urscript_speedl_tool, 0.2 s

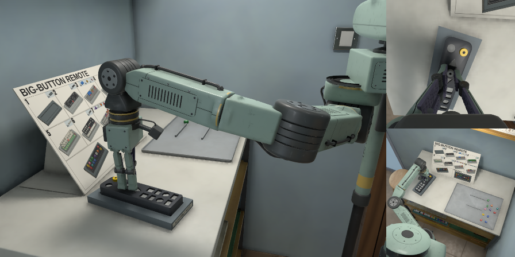R -149 359 638, 0 100 0, 19 0 98, 13. Camera 419, 0 34 94, 100 0 0

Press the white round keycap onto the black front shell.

speedl(in_tool([-0.001, 0.000, -0.014, 0.00, 0.00, 0.00]), a=5)
rq_move(238)
